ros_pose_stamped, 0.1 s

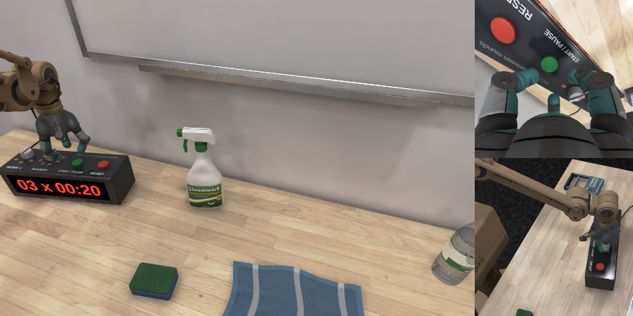R 682 199 1080, 0 1 -100, -40 92 1, 49, tips 0 -35 119, 30 18 119, -30 17 119. Camera 219 -499 1540, 76 27 -60, 34 -94 0
pose: {position: {x: 0.6816, y: 0.1987, z: 1.0798}, orientation: {x: -0.202, y: 0.979, z: 0.003, w: 0.001}}
gripper: {position: 0.0492}
thumb: {thumb_x: 0.0000, thumb_y: -0.0352, thumb_z: 0.1192}
index: {index_x: 0.0304, index_y: 0.0175, index_z: 0.1194}
middle: {middle_x: -0.0302, middle_y: 0.0174, middle_z: 0.1193}

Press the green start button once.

pose: {position: {x: 0.6813, y: 0.1888, z: 1.0794}, orientation: {x: -0.149, y: 0.989, z: -0.001, w: 0.001}}
gripper: {position: 0.0493}
thumb: {thumb_x: 0.0000, thumb_y: -0.0354, thumb_z: 0.1192}
index: {index_x: 0.0311, index_y: 0.0175, index_z: 0.1190}
middle: {middle_x: -0.0295, middle_y: 0.0172, middle_z: 0.1193}
